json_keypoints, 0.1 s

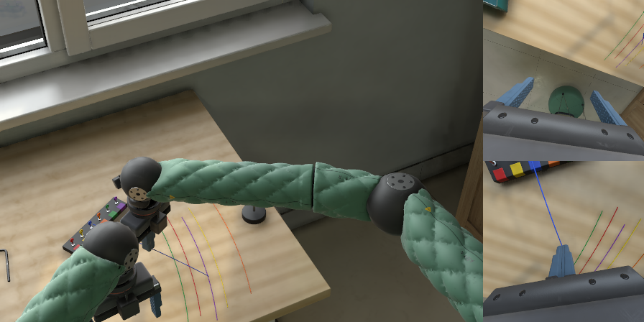R 967 43 807, 5 2 -100, 41 -91 0, 0. L 704 208 957, 0 0 -100, 0 -100 0, 110. Camera -101 458 2152, 61 -37 -70, -53 -85 -1
{"right": {"points": [961.1, 40.6, 926.9, 962.6, 51.7, 807.0, 970.8, 33.5, 807.1]}, "left": {"points": [704.6, 208.0, 1077.2, 704.4, 143.1, 957.1, 704.3, 273.1, 957.2]}}

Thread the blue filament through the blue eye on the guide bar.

{"right": {"points": [962.3, 41.5, 926.1, 963.7, 52.5, 806.2, 972.0, 34.3, 806.3]}, "left": {"points": [704.6, 208.0, 1077.0, 704.5, 143.2, 957.0, 704.4, 273.2, 957.1]}}
